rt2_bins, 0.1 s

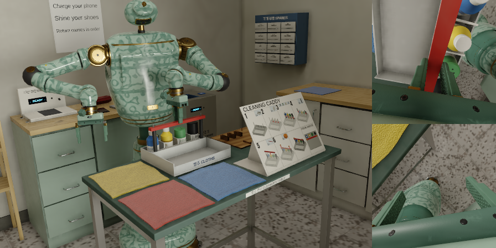R 272 -333 114, 16 -4 -99, -29 -96 0, 110. L 388 50 179, 1 1 -100, -97 -26 -1, 23. Base. Camera 1879 -486 610, -90 35 -27, 37 93 -5

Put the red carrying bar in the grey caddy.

0 128 128 128 128 128 128 0 128 128 128 127 127 128 167 128 128 128
